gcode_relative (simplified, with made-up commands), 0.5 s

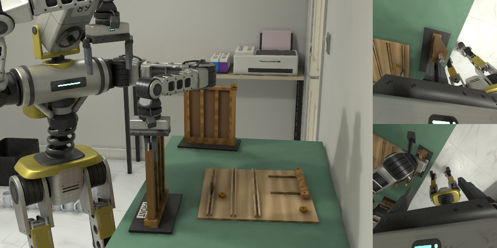R 340 31 489, 0 0 -100, 0 -100 0, 110. L 399 120 219, 1 0 -100, -67 -74 0, 6. Base. Camera 1604 -609 762, -78 55 -30, 58 81 -1

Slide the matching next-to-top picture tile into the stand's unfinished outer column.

T2 G91 G1 X0.2 Y0.1 Z-10.8 A0.0 B0.0 C0.0 S20.5
